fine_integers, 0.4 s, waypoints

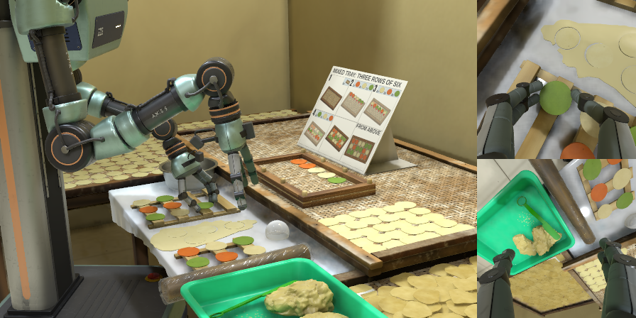R 452 -260 229, 20 0 -98, 0 100 0, 126, tips 0 -75 146, 12 74 147, -12 74 147. L 282 208 37, 46 -20 -86, -56 -82 -11, 45, tips 0 31 145, 12 -29 146, -12 -33 146. Base. Camera 599 -1537 653, -12 96 -27, 99 11 -5
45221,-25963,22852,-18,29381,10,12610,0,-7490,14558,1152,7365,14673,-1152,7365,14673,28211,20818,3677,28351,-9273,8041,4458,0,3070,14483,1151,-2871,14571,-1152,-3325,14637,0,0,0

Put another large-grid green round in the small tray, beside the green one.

45232,-25950,22854,-18,29381,9,12610,0,-7487,14560,1152,7360,14675,-1151,7360,14675,30741,21005,9319,28435,-9120,8046,2814,0,2517,14407,1152,-2678,14566,-1152,-2617,14536,2,-7,0
